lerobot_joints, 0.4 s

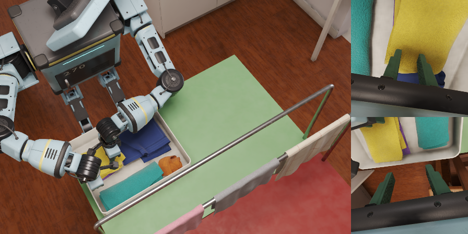R joints 127 26 -113 77 115 -90 -44, 532 -186 983, -25 -6 -97, 97 -1 -25, 59. L joints 90 5 -82 90 69 -85 -8, 430 -88 866, 0 -17 -98, -100 1 0, 30. Torso joints 443. Base. Camera 1169 -129 2372, -44 21 -87, 50 86 -4
{"right_j1.pos": 126.7, "right_j2.pos": 25.9, "right_j3.pos": -112.9, "right_j4.pos": 77.3, "right_j5.pos": 114.5, "right_j6.pos": -90.0, "right_j7.pos": -43.9, "right_grip.pos": 53, "left_j1.pos": 89.9, "left_j2.pos": 4.5, "left_j3.pos": -82.3, "left_j4.pos": 89.7, "left_j5.pos": 68.7, "left_j6.pos": -85.3, "left_j7.pos": -7.9, "left_grip.pos": 28, "t1.pos": 442.7, "forward.pos": 0.0, "left.pos": 0.0, "turn_left.pos": 0.0}

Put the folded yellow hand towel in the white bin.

{"right_j1.pos": 126.7, "right_j2.pos": 26.0, "right_j3.pos": -112.9, "right_j4.pos": 77.3, "right_j5.pos": 114.5, "right_j6.pos": -90.0, "right_j7.pos": -43.9, "right_grip.pos": 53, "left_j1.pos": 88.8, "left_j2.pos": 3.5, "left_j3.pos": -83.1, "left_j4.pos": 86.6, "left_j5.pos": 67.6, "left_j6.pos": -83.6, "left_j7.pos": -9.5, "left_grip.pos": 28, "t1.pos": 442.7, "forward.pos": 0.0, "left.pos": 0.1, "turn_left.pos": 0.0}
